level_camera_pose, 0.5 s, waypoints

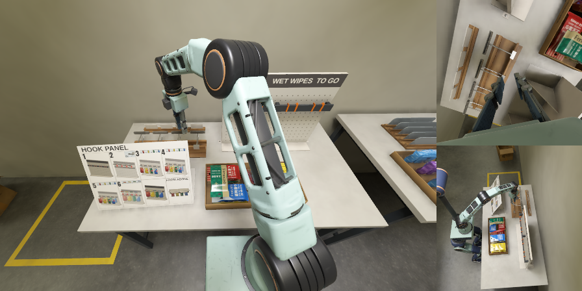R -173 503 558, -1 100 0, 65 0 -76, 30. Base. Camera 716, 0 75 66, 100 0 0
R457626390499600500565500424030 B500500500

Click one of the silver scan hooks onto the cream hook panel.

R444647398499600506599502484030
